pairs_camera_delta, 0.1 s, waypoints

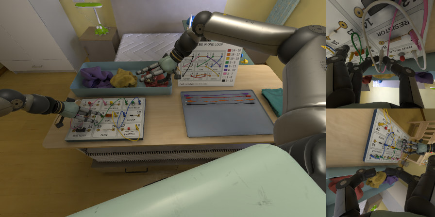R -39 -130 626, -60 58 55, -69 -2 -73, 18, tips 0 -19 129, 23 102 129, 0 17 131, -23 101 131. L -423 18 705, 26 15 95, -86 -42 30, 4, tips 0 13 144, 23 -77 145, 0 -9 146, -23 -77 145. Base. Head -19 54. Camera 683, 0 -58 -81

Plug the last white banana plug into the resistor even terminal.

R: position x=+66 y=+3 z=+35 rotation rx=+15.6 ry=-4.9 rz=-22.0 grip=+1 thumb thumb_x=+0 thumb_y=+0 thumb_z=+0 index index_x=+0 index_y=-1 index_z=+1 middle middle_x=+0 middle_y=+0 middle_z=+0 ring ring_x=+0 ring_y=+1 ring_z=-1 | L: position x=+0 y=+2 z=+3 rotation rx=+0.1 ry=-0.1 rz=+0.0 grip=-4 thumb thumb_x=+0 thumb_y=-9 thumb_z=-3 index index_x=+0 index_y=+1 index_z=+0 middle middle_x=+0 middle_y=+15 middle_z=-7 ring ring_x=+0 ring_y=+2 ring_z=+0 | base forward=+0 left=-1 turn_left=+0.1 | head pan=+0.1 tilt=+0.0
